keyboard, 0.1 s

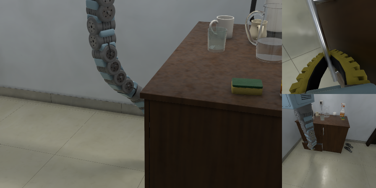R 144 1166 1883, 38 91 -13, 87 -41 -29, 0. Base. Camera 1233, 0 41 91, 100 1 0

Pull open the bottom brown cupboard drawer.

> a23 w8
